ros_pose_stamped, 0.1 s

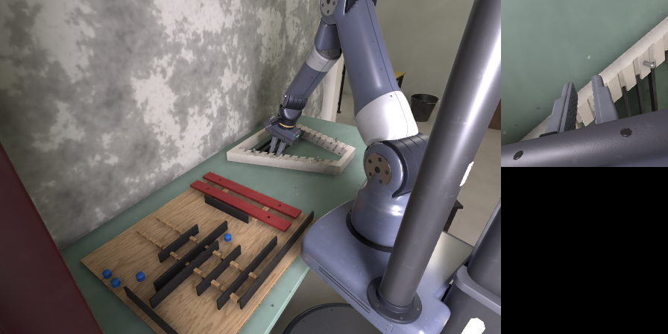R 541 -80 100, 29 9 -95, 91 29 31, 20. Base. Camera -171 535 615, 70 -49 -53, -59 -81 -3
pose: {position: {x: 0.5409, y: -0.0803, z: 0.1000}, orientation: {x: 0.582, y: 0.799, z: 0.122, w: 0.095}}
gripper: {position: 0.0198}
base: {forward: 0.0000, left: 0.0000, turn_left: 0.000}

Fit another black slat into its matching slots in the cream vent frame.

pose: {position: {x: 0.5189, y: -0.0297, z: 0.1012}, orientation: {x: 0.583, y: 0.801, z: 0.111, w: 0.080}}
